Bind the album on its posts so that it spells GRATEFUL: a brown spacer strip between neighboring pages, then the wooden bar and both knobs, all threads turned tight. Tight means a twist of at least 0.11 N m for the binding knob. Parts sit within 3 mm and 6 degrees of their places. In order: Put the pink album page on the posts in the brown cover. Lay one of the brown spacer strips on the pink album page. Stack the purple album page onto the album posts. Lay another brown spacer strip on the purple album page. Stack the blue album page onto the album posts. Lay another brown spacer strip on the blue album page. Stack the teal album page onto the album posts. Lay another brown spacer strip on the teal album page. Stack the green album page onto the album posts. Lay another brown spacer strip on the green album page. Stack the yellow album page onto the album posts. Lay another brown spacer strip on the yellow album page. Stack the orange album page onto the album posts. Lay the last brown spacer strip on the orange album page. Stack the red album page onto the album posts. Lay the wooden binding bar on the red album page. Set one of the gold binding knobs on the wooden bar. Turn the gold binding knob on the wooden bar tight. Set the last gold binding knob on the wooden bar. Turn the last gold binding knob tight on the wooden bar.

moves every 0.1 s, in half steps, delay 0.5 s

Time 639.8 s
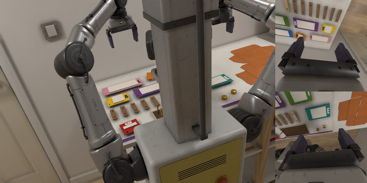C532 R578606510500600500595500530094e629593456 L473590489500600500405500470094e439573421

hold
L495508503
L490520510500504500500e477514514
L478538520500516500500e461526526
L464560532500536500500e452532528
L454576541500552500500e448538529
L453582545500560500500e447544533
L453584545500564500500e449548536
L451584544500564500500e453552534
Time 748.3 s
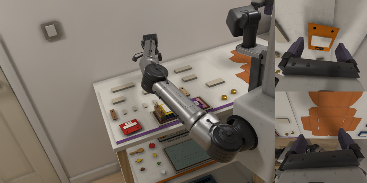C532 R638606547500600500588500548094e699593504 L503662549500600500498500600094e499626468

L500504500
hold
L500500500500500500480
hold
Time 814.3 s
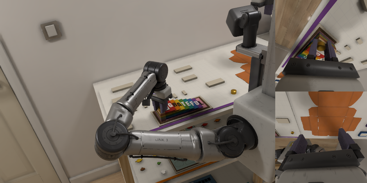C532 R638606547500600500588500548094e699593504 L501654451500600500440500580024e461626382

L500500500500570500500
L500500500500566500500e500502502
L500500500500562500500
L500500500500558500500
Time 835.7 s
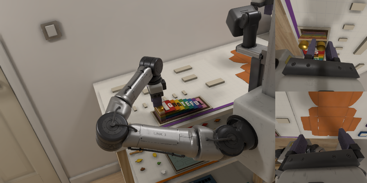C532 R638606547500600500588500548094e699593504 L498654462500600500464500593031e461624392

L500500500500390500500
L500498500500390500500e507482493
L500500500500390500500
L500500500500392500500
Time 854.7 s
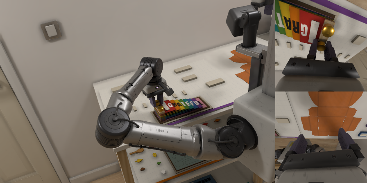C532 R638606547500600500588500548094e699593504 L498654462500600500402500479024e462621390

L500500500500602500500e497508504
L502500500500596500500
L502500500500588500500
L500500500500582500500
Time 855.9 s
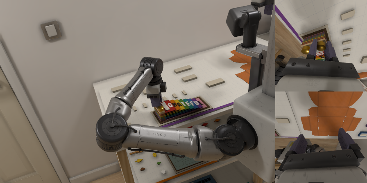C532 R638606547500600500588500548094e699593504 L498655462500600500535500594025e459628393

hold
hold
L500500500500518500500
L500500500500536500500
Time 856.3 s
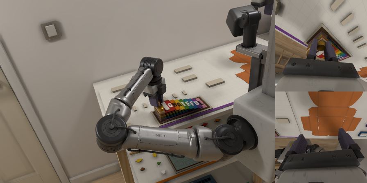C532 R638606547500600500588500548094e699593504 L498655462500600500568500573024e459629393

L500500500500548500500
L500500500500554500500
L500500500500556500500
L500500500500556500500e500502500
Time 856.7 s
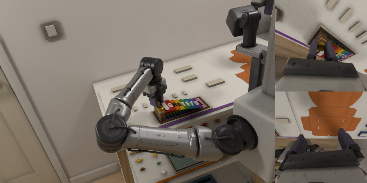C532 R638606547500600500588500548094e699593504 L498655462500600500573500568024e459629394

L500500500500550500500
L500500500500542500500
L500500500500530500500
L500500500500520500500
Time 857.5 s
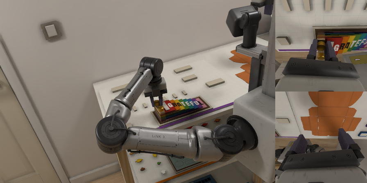C532 R638606547500600500588500548094e699593504 L498655462500600500600500504024e458631395

L500500500500500500510
L500500500500500500507
hold
hold
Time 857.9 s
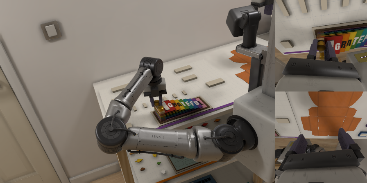C532 R638606547500600500588500548094e699593504 L498655462500600500600500498024e458632395

hold
hold
L500494500
L500480500
L496460497500498500529
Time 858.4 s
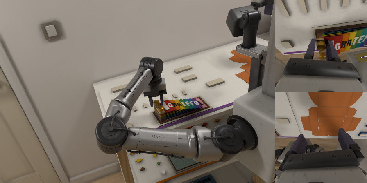C532 R638606547500600500588500548094e699593504 L498655462500600500600500498031e458632395

L488440490500492500500e507474493
L476438477500482500500
L460450460500472500500
L450462450500468500500
L444468449498466500500e504500444
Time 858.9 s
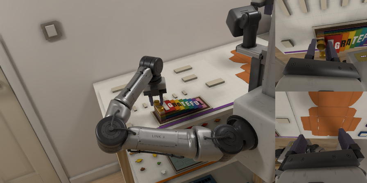C532 R638606547500600500588500548094e699593504 L498651462500600500600500498031e459630395

L446470450498466500500e512486435
L448470450500466500500e519476430
L448470452500466502500e522472431
L448470452500468502500e526470436
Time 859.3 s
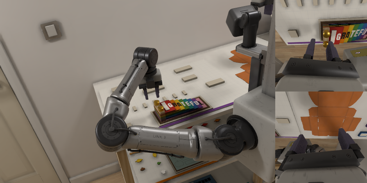C532 R638606547500600500588500548094e699593504 L491639456500600500599500514044e459628387

L455472457500474500500e526472446
L465480467500484500500e521478461
L477488480500492502500e514486476
L491494492e506492489
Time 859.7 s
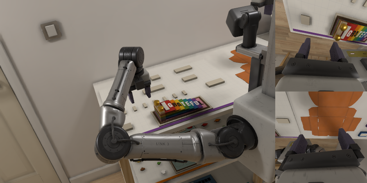C532 R638606547500600500588500548094e699593504 L478632443500600500591500542060e463624373

L498498498
L500500500
hold
hold
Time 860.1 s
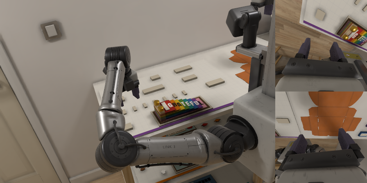C532 R638606547500600500588500548094e699593504 L470628436501600500584499554060e468620364

hold
hold
hold
hold
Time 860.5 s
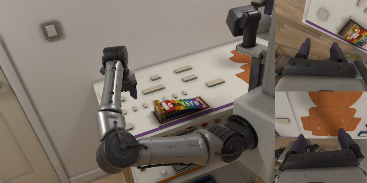C532 R638606547500600500588500548094e699593504 L470627435500600500584500555060e468619363

hold
hold
hold
hold
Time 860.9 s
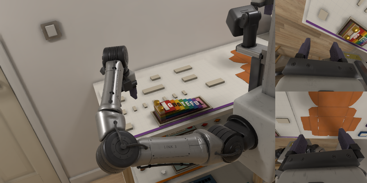C532 R638606547500600500588500548094e699593504 L470627435500600500584500555060e468619363

hold
hold
hold
hold
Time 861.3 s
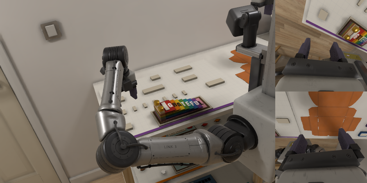C532 R638606547500600500588500548094e699593504 L470627435500600500584500555060e468619363

done
